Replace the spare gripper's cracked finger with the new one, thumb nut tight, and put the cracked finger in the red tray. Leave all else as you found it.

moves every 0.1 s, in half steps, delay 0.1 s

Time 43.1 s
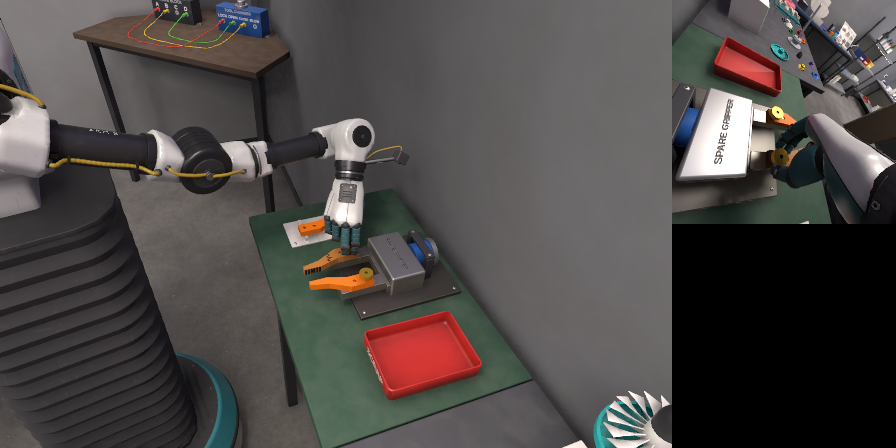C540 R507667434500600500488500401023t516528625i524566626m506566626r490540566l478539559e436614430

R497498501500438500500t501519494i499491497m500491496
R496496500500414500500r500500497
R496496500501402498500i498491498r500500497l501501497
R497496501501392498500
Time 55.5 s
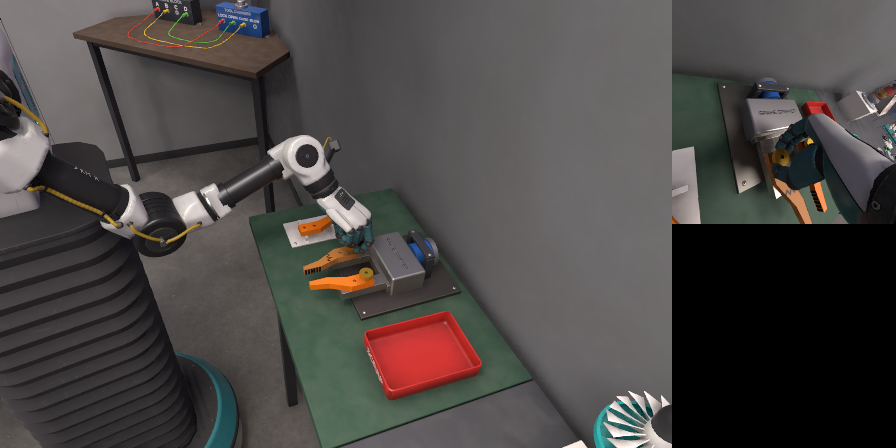C540 R507667434499600500589501455020t515530624i524564626m506565625r491540561l479540555e413642418

R498496499501380498500r500501497l500501498
R500496500500382500500
R499496502502382501500r499501498l500501498
R499496502502382501500
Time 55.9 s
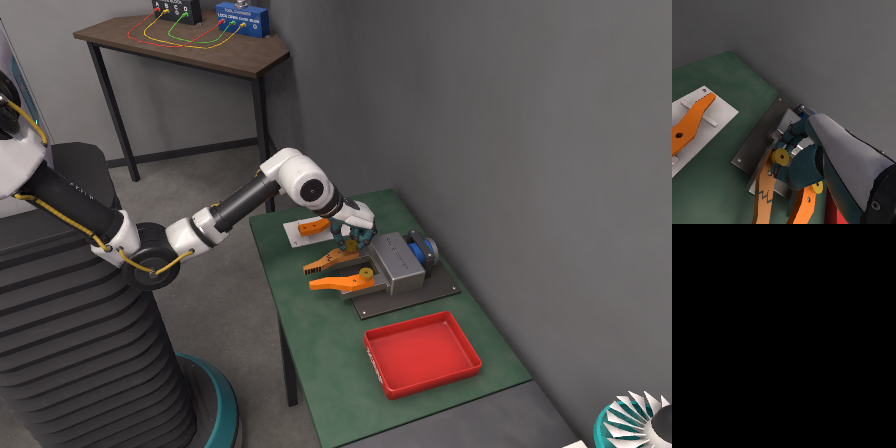C540 R507667434500600499588500547020t515529624i524563626m506564625r491541557l479541553e414647402

R499496502501382503500
R499496502501382503500r500502499l500501499
R500496500501386503500
R500496500501390503500
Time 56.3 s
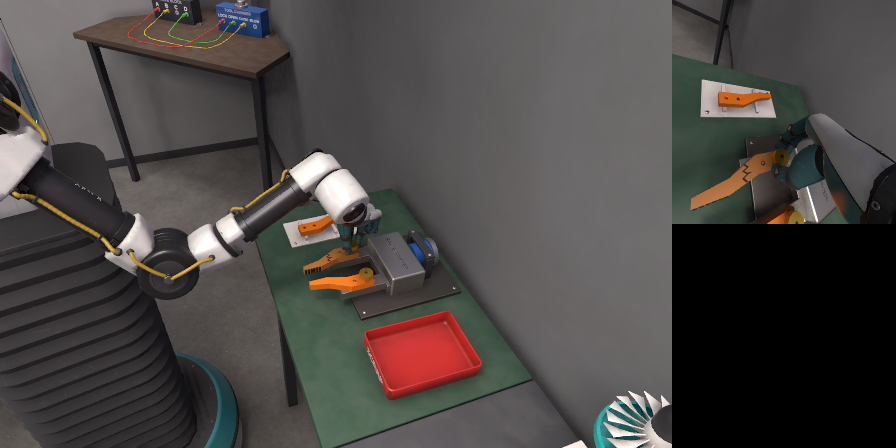C540 R507667434501600499525501597020t515529624i524563626m506564625r490542556l478542551e427639391

R497494501501398503500
R497494501501412503500
R497494501501424503500
R497494501501446503500
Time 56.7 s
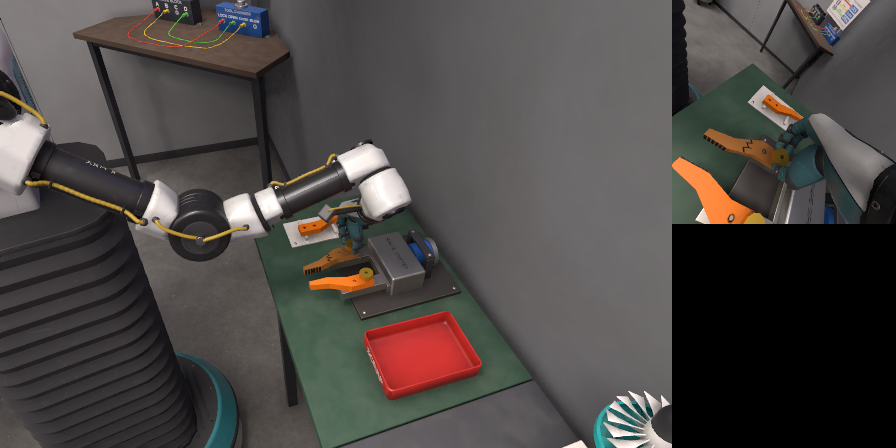C540 R507667434501600500459501591020t516529624i524563626m506564625r490543556l478542551e442624398

hold
R496494500500494500500
hold
hold
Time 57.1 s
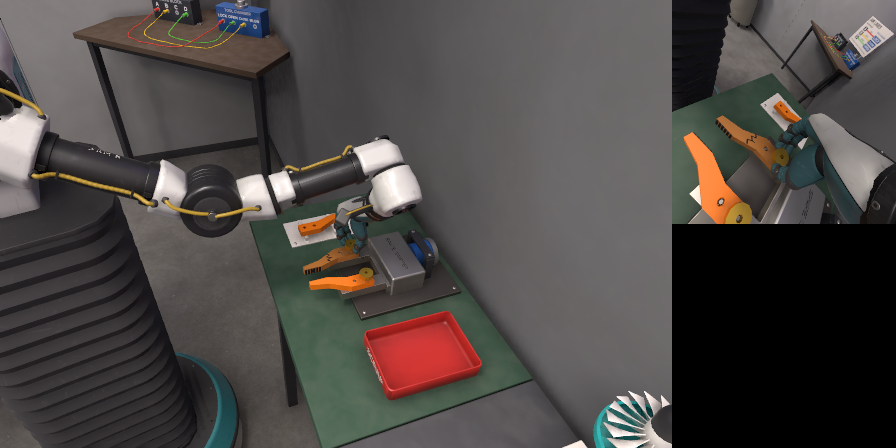C540 R507667434501600500444500583020t516529624i524563626m506564625r490543556l478542551e446615403

Rt499518494m500494497
R497488503
R497482503
R501476503499504502500
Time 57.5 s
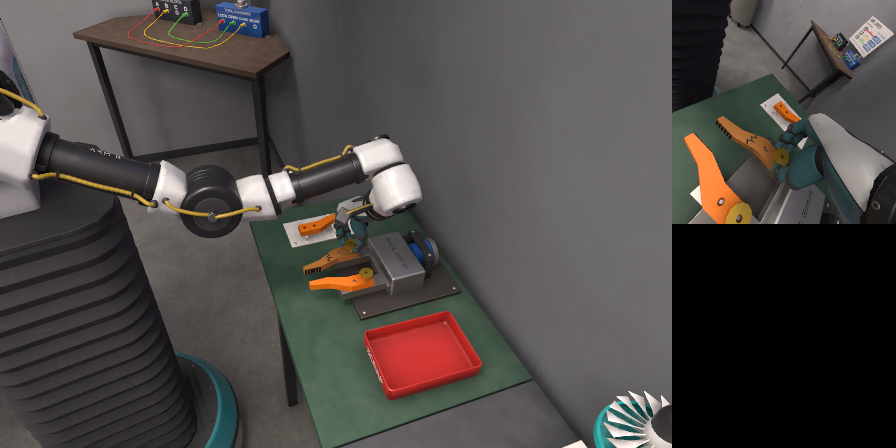C540 R507666434500600500444500583020t514529624i524563626m506564625r490543556l478542551e446616403

R507478503499514502500
R525486503500536500500t502514496m500493498
R542494504500558500500t503511497i498492498m501494498
R556498503500572500500t503512497
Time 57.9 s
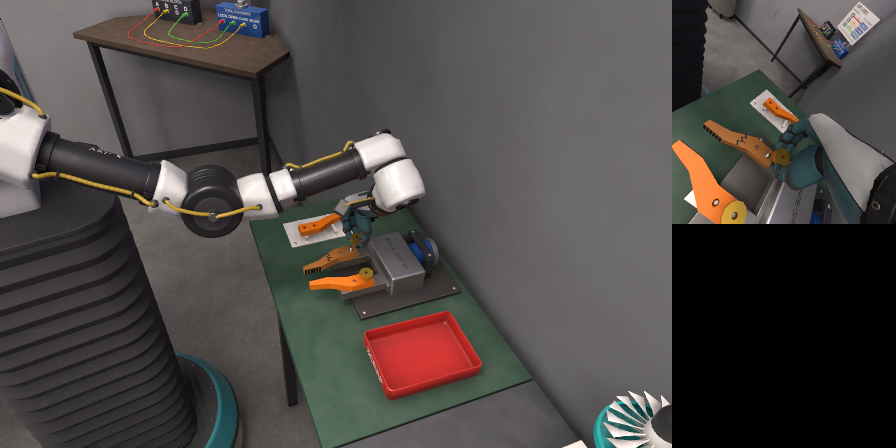C540 R512664435500600500459500591020t513530624i524563626m506565625r490543556l478542551e447615402

R557498506500574500500t503514496i498491497m500493497
R546498506500560500500t503516495i498490497
R531498505499542497500t503517495m499492498
R514496502499522497500
